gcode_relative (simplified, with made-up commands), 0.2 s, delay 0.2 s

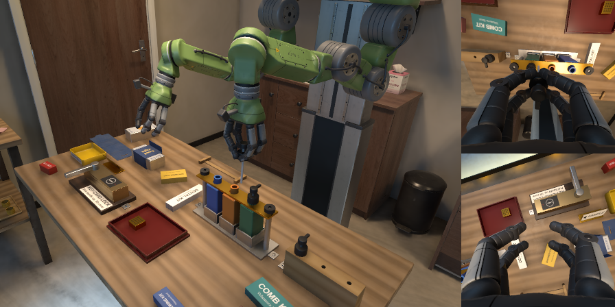R 620 -274 1061, 46 -6 -88, -24 -97 -6, 37, tips 18 -26 146, 18 26 146, -18 26 146, -18 -26 146. L 575 106 1105, 0 1 -100, 3 -100 -1, 2, tips 19 8 145, 18 -9 145, -18 -10 146, -18 11 146. Base. Camera 1131 599 1496, -63 -62 -47, -71 71 3

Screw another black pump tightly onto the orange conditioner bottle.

T1 G91 G1 X0.0 Y0.0 Z0.0 A0.0 B0.0 C0.0 S37.2
T2 G91 G1 X-4.4 Y-11.5 Z-9.7 A-0.2 B-0.1 C0.0 S0.0
T2 M100 (thumb) 0.0 3.0 1.3
T2 M100 (index) 0.0 -4.5 2.4
T2 M100 (middle) 0.0 -4.2 2.4
T2 M100 (ring) 0.0 4.9 3.5
